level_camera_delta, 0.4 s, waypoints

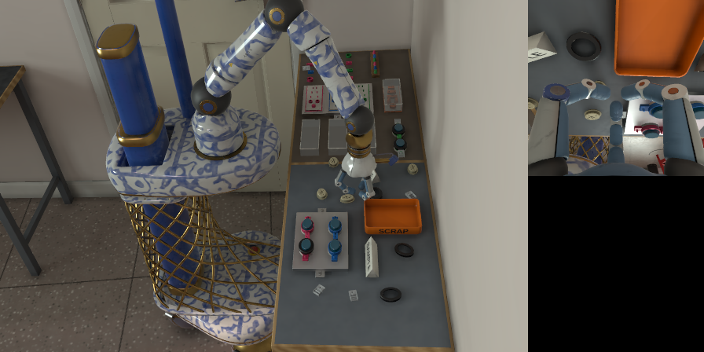R 135 1216 1256, -1 100 0, -55 -1 -84, 16, tips 0 -17 133, 14 8 133, -13 8 133. Base. Camera 2035, -7 67 74, 99 11 0

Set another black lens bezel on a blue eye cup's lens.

R544513544500500500501t500500500i500500500m500500500 B500500500
